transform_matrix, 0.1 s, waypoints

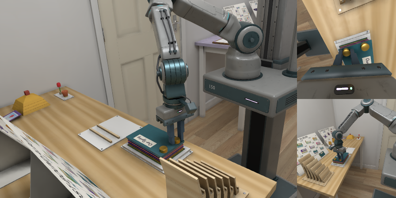R 523 111 64, 0 0 -100, 100 -5 0, 24. Base. Camera 939 646 515, -47 -78 -41, -83 55 -9
matrix: 0.054 0.999 0.005 0.523 0.999 -0.054 -0.004 0.111 -0.004 0.005 -1.000 0.064; gripper: 0.024
base: 0.000 0.000 0.000

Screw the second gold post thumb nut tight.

matrix: 0.064 0.998 0.005 0.524 0.998 -0.064 -0.001 0.112 0.000 0.005 -1.000 0.064; gripper: 0.000
base: 0.000 0.000 -0.001
